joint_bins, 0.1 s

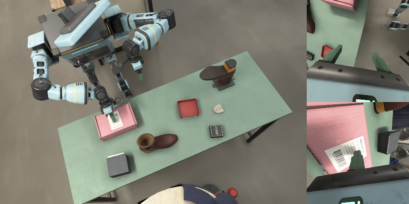R joints 130 8 -116 92 -112 64 4, 590 1 104, 55 0 -83, 83 -1 55, 0. L joints 138 59 -90 124 -78 95 -25, 422 255 248, 14 0 -99, -99 1 -14, 92. Torso joints 412. Base. Camera 1157 187 1376, -42 6 -91, 36 93 -10

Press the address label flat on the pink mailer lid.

127 128 127 129 126 128 130 0 128 128 128 128 128 128 128 214 128 128 128 128
